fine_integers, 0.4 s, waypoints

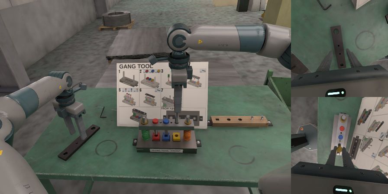R 594 -46 1050, 0 0 -100, 94 -35 0, 23. L 736 354 911, 0 0 -100, -70 -71 0, 57. Base. Camera 45 193 1485, 82 -18 -54, -26 -96 -7
59357,-4620,105037,25764,17964,-5,2284,73565,35396,91127,-29071,11876,-19,5732,0,0,0

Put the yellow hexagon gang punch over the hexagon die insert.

59395,-4623,103935,25767,17968,-12,0,73562,35407,91123,-29061,11872,-13,5732,5,-9,3
